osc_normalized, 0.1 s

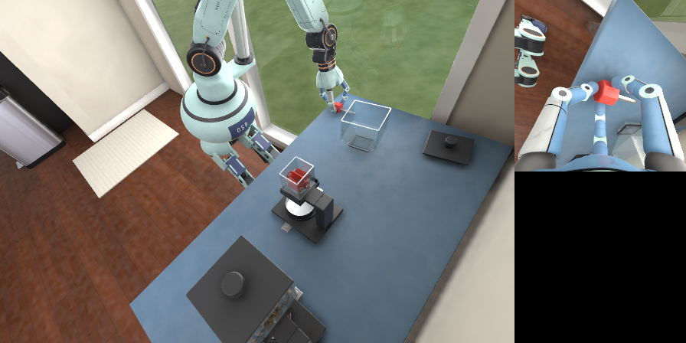R 325 227 25, 21 0 -98, 98 -1 21, 30, tips 0 -12 147, 24 13 147, -26 14 147. Base. Camera 747 -443 686, -54 32 -78, 71 67 -22

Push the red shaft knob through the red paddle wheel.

[0.000, 0.000, 0.000, 0.000, 0.000, 0.000, 0.63, 0.000, 0.009, 0.000, 0.000, 0.000, 0.000, 0.000, 0.000, 0.000, 0.000, 0.000, 0.000]
